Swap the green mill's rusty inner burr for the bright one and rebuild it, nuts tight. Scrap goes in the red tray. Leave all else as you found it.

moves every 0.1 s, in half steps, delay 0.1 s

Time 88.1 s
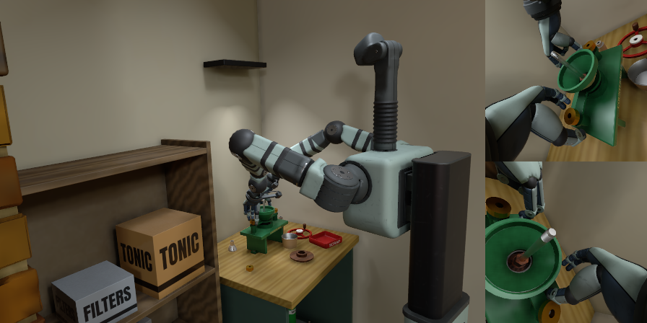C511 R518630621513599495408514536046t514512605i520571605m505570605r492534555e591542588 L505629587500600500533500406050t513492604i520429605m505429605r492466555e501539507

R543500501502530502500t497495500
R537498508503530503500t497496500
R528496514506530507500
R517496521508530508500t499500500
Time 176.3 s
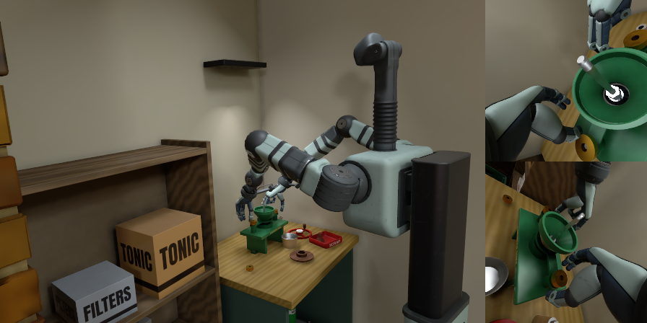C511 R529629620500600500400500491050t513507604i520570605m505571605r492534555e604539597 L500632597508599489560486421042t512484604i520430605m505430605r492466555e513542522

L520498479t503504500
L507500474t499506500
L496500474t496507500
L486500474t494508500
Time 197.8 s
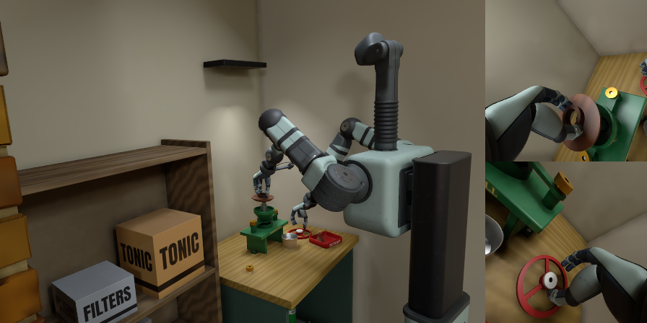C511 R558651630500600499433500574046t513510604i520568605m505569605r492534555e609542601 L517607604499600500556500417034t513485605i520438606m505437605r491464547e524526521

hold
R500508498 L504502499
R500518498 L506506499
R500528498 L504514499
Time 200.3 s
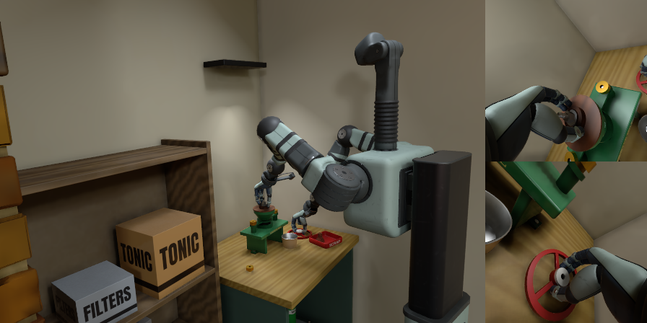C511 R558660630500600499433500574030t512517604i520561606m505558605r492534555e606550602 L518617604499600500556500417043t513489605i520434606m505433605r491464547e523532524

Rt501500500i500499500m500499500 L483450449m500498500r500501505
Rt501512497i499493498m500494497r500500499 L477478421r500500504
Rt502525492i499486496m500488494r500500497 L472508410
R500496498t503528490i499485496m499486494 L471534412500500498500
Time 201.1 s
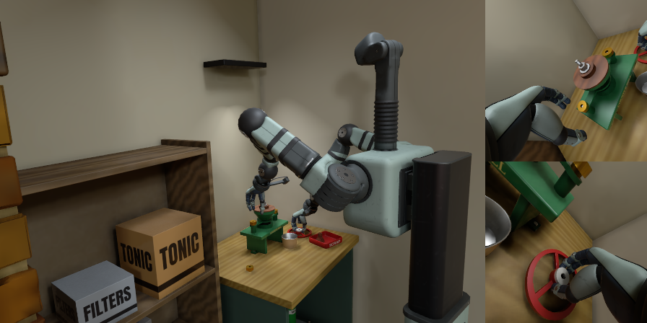C511 R557658630500600499433500574024t512521604i520559605m505556605r492534552e607547602 L508617576500600500556500417053t512494605i520428606m505428605r491466555e508525503

R499416496502502500500t503531488r500500498 L481570431
R494408493t503532487i498483495m499482492r500500498e522436481 L482572434
R490402492r500500498 L482576438
R488402490 L484578444
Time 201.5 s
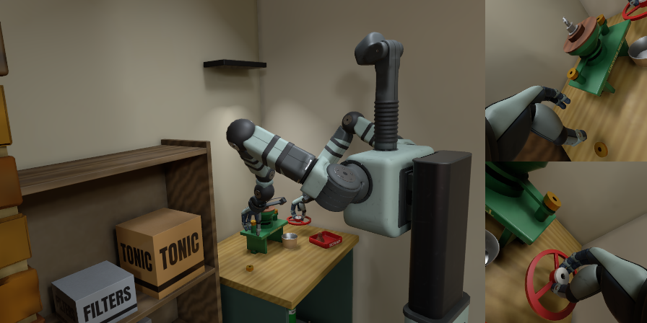C511 R557641630500600500434500575023t512521604i520558605m505556605r492534550e611534599 L503633561500600500556500417053t512494605i520428606m505428605r491466555e499533496

R483404487500502500500 L486580454
R478406482t504533486r500501499 L490576463
R469410478 L493558479e479552490
R461414472500502500500 L498538490e486538493
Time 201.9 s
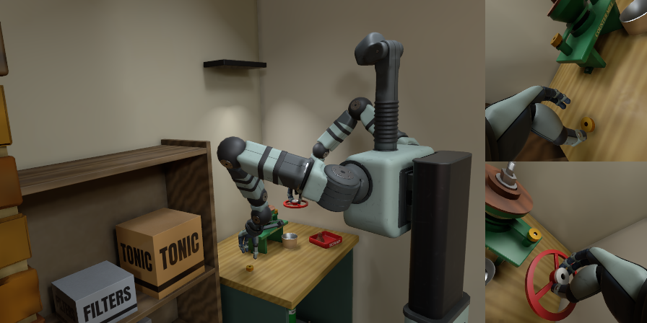C511 R553621627500600500434500575023t512521604i520557605m503555605r492534548e615521591 L500650551499600500557500417053t512494605i520428606m505428605r491466555e493545493

R454424467 L501516496e496516501
R444432461r500501499 Le501502504
R437446456 L502498500
R430460452500502500500
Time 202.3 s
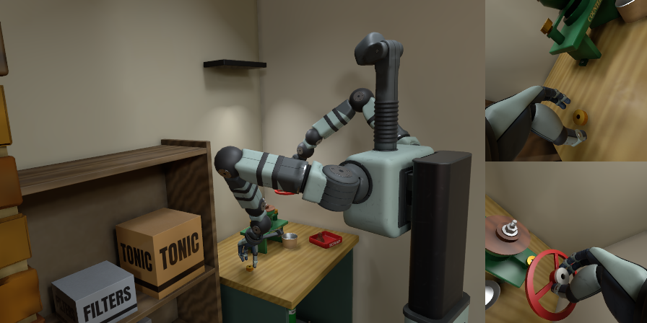C511 R542604620500600500435500576023t512521604i520557605m503555605r492535548e612513582 L499655550499600500556500417053t512494605i520428606m505428605r491466555e491550492

R425480447
R423498445
R430516450
R440530458
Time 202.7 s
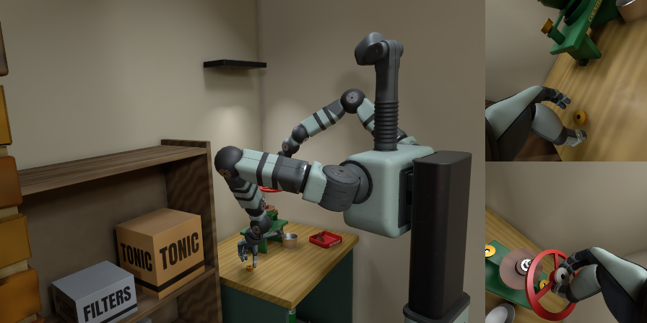C511 R525599609500600500436500577023t512521604i520557605m503555605r492536547e600515573 L499655550499600500556500417053t512494605i520428606m505428605r491466555e491550492

R468540476
R492538492
R504520499
R506504501
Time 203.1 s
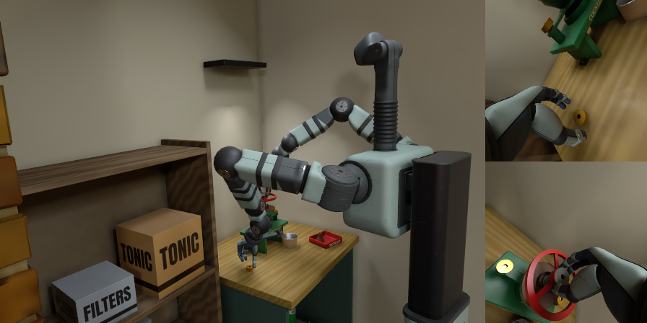C511 R516607603500600500436500577023t512521604i520557605m503555605r492536547e591521570 L499655549499600500557500417053t512494605i520428606m505428605r491466555e491550492

hold
hold
hold
hold
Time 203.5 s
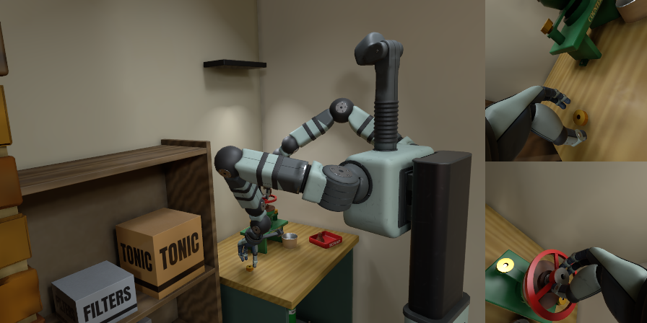C511 R517608604500600500436500577023t512521604i520557605m503555605r492536547e591522570 L499655550499600500556500417053t512494605i520428606m505428605r491466555e491550492

R506498501 L504498501
R507498503
L504498501
hold
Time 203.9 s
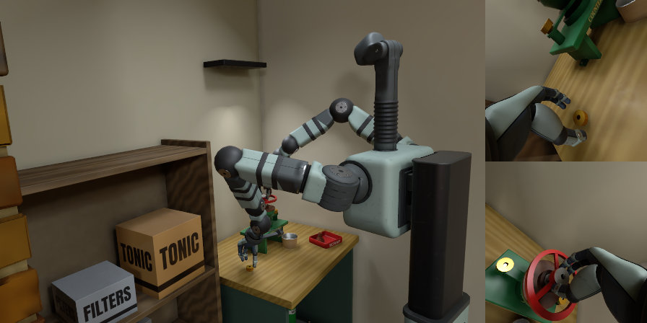C511 R517608604500600500436500576023t512521604i520557605m503555605r492536547e591522571 L499655550499600500557500417053t512494605i520428606m505428605r491466555e491550492

R504498499500502500500
hold
L502506500t500496500i500503500m500504500
R502500500 L502516500t500495500i500504500m500505500
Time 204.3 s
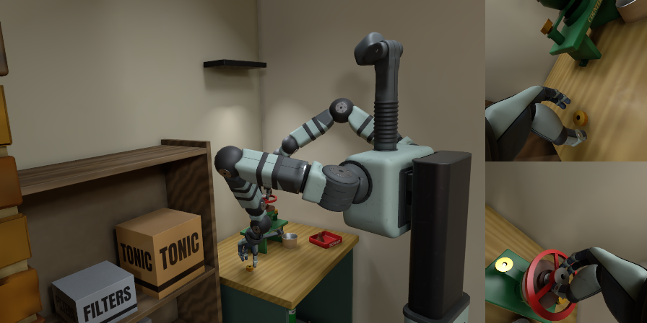C511 R517608604500600500436500577023t512521604i520557605m503555605r492536547e591522571 L499655550499600500556500417053t512494605i520428606m505428605r491466555e491550492

R502504500t503533486 L502524500i500504500m500505500
R502508500 L502526500t500499500i499500500m500501500
R502510502 L502518500t501491499i499504499m500504499
R500510502 L502508500t500499500i500501500m500501500
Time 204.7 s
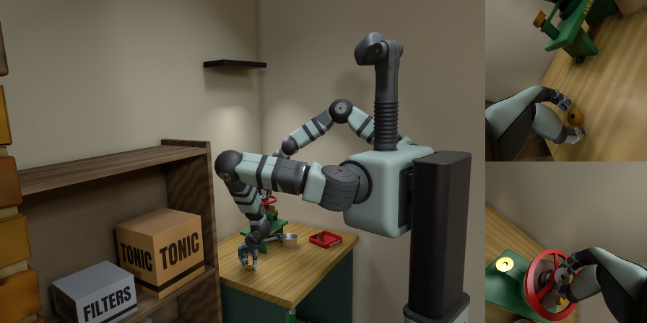C511 R517610604500600500436500577023t511521604i520557605m503555605r492536547e590523571 L499660550499600500556500417044t513489605i520432606m505433605r491466555e491553494

R498506500 Lt500496500i500503500m500503500
R500504498 L504498499t500502500m500499500
R501502496 Lt500501500i500501500
R505498495
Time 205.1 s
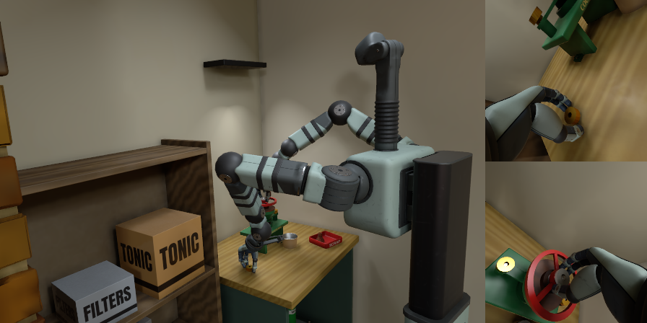C511 R516612604500600500436500577023t510521604i520557605m503555605r492536547e589524571 L499661550499600500557500417038t513486604i520434605m505435605r491466555e491554495

R507496494
R510496498
R511496502
R509498504
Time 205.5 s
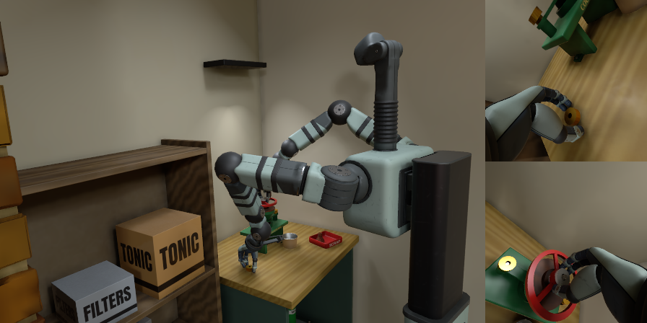C511 R517612603500600500436500577023t510521604i520557605m503556605r492536547e590523571 L499661550499600500556500417040t513487604i520434605m505434605r491466555e491554495

R506498507
R501498506
R501498504
R502502500
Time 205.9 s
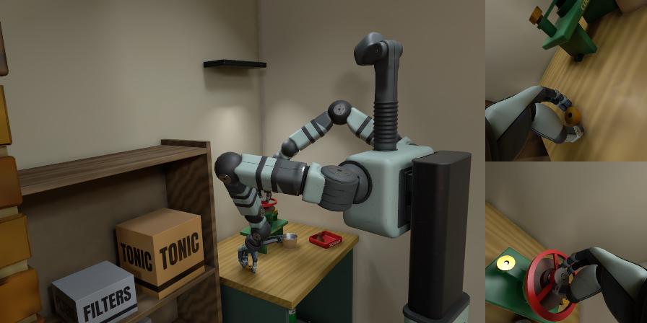C511 R517612604500600500436500577023t510521604i520557605m503555605r492536547e590524571 L499661550499600500557500418040t513487604i520434605m505434605r491466555e491554494

R503508497
R503510497
R503506497
hold
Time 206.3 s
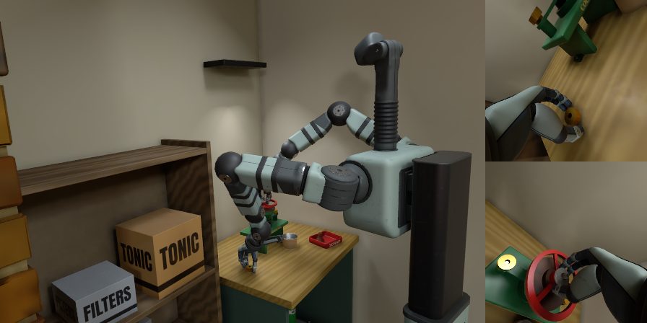C511 R517614604500600500436500577023t510521604i520557605m503556605r492536547e589525571 L499661550499600500556500417040t513487604i520434605m505434605r491466555e491554495

hold
hold
hold
Rt503518495i498492498m501490496 Lt500497500i500503500m500503500
Rt501500500i500499500m500499500 Lt500495500i500505500m500505500
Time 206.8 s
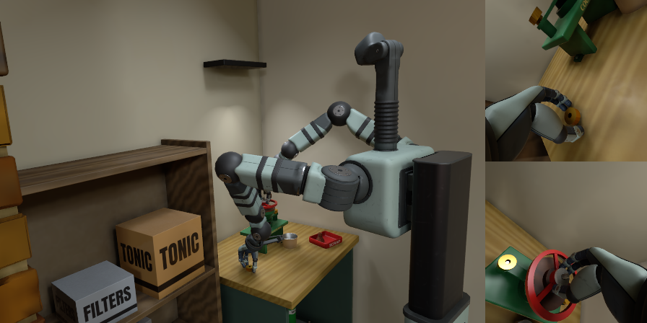C511 R517614604500600500436500577023t510521604i520557605m503556605r492536547e589525571 L499661550499600500556500417040t513487604i520434605m505434605r491466555e491554495

Rt500499500i500501500m500501500
Lt500496500i500505500m500504500
Rt500501500i500501500m500501500 Lt500496500i500505500m500504500
R502500500t500500499i500501500m500501500 Lt500496500i500505500m500504500
